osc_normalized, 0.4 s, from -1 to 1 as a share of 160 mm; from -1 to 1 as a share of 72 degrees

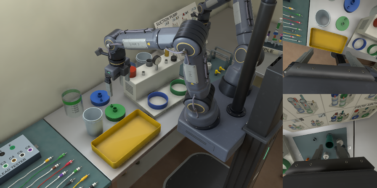R 475 -425 134, 0 0 -100, -9 -100 0, 46. L 350 378 317, 0 0 -100, 17 -99 0, 110. Base. Camera -383 999 1121, 52 -54 -66, -72 -70 0

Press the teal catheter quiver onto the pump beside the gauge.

[-0.002, 0.010, -0.174, 0.000, 0.000, 0.000, 0.17, -0.001, 0.002, 0.000, 0.000, 0.000, 0.000, -1.00, 0.000, 0.000, 0.000]
